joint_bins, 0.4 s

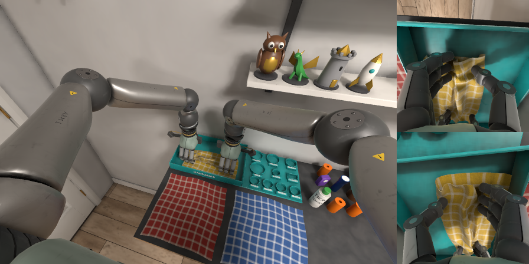R joints 93 -8 -122 57 -63 18 -21, 605 41 24, 3 0 -100, -100 0 -3, 55, tips 0 -37 145, 23 36 147, 0 36 147, -23 35 146. L joints 95 29 -117 81 -65 6 -39, 602 217 24, 3 0 -100, 100 -1 3, 35, tips 0 24 144, 23 -24 146, 0 -28 146, -23 -27 146. Torso joints 789. Base. Camera 135 27 651, 69 22 -69, 31 -95 0

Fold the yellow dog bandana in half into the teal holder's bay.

127 126 127 121 126 136 123 111 128 128 128 128 128 128 128 128 128 128 128 128 129 125 128 122 123 136 126 76 128 128 128 128 128 128 128 128 128 128 128 128 128 128 128 128
